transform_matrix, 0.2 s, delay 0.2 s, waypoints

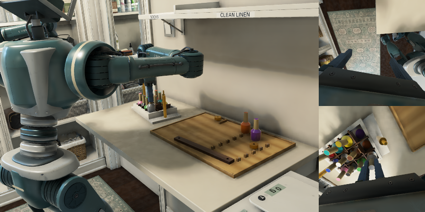R 435 -132 96, 1 1 -100, -75 -67 -1, 15. L 290 282 231, 0 0 -100, -64 -77 0, 110. Base. Camera -594 -876 483, 78 53 -32, 54 -84 -8
right matrix: 0.665 -0.746 0.012 0.435 -0.746 -0.665 0.008 -0.132 0.002 -0.014 -1.000 0.096; gripper: 0.015
left matrix: 0.772 -0.636 0.001 0.290 -0.636 -0.772 0.001 0.282 0.000 -0.001 -1.000 0.231; gripper: 0.110
base: 0.000 0.000 0.000

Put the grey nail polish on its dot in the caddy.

right matrix: 0.666 -0.746 -0.007 0.435 -0.746 -0.666 -0.004 -0.132 -0.002 0.008 -1.000 0.081; gripper: 0.000
left matrix: 0.779 -0.627 0.001 0.290 -0.627 -0.779 0.003 0.282 -0.001 -0.002 -1.000 0.231
